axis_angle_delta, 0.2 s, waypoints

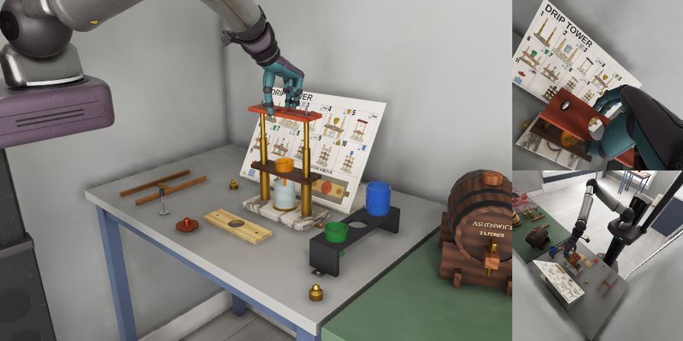R 555 -91 279, 0 -1 -100, 100 9 0, 52, tips 15 11 125, 23 77 126, 6 78 125, -10 43 56, -22 42 51. Base. Camera -166 -886 526, 58 73 -36, 77 -64 -4

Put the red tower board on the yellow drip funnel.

position: 0.0 0.0 -1.7; gripper: 3.7; thumb: 0.2 3.8 -0.9; index: -0.2 -2.0 -0.4; middle: 0.0 -1.8 -0.5; ring: 0.0 0.0 0.0; little: 0.0 0.0 0.0
